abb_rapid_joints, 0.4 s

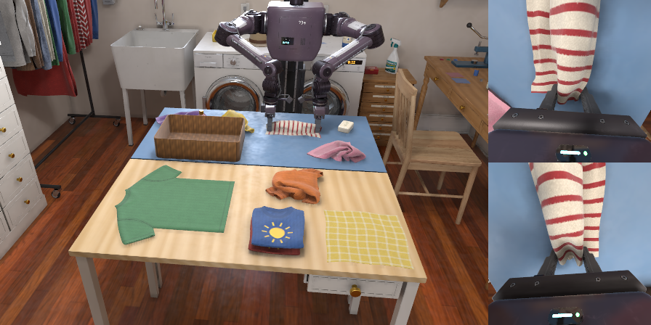R joints 93 22 -114 86 -67 4 65, 501 -95 15, -1 0 -100, 100 0 -1, 46. L joints 95 27 -117 91 -66 4 64, 491 130 15, -1 1 -100, -100 0 1, 43. Torso joints 705. Base. Camera 2268 -43 870, -85 -8 -51, -10 99 0
T_ROB_R: MoveAbsJ [92.8,21.7,-114.5,86.2,-66.6,4.4,64.7], vmax, fine, tool0;
T_ROB_R: g_MoveTo 46.2;
T_ROB_L: MoveAbsJ [94.7,27.0,-117.0,91.1,-65.6,3.6,64.2], vmax, fine, tool0;
T_ROB_L: g_MoveTo 43.1;
Set_torso [705.2];
Set_base [0.0,0.0,0.0];

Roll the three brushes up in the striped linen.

T_ROB_R: MoveAbsJ [92.8,22.2,-114.5,87.0,-66.2,3.6,64.9], vmax, fine, tool0;
T_ROB_R: g_MoveTo 37.2;
T_ROB_L: MoveAbsJ [94.8,27.1,-116.9,91.3,-65.7,3.6,64.3], vmax, fine, tool0;
T_ROB_L: g_MoveTo 40.1;
